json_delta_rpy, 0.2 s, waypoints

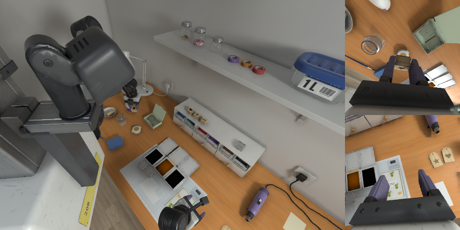R 447 -47 163, 61 35 -71, 50 -87 0, 70. L 165 583 176, 2 4 -100, 96 -26 1, 35. Base. Camera 295 -212 899, 12 69 -71, 99 -11 5

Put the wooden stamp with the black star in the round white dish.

{"left": {"position": {"x": -35.0, "y": -3.1, "z": -4.0}, "rotation": {"roll": -1.6, "pitch": 0.9, "yaw": 9.0}, "grip": 0.00}}
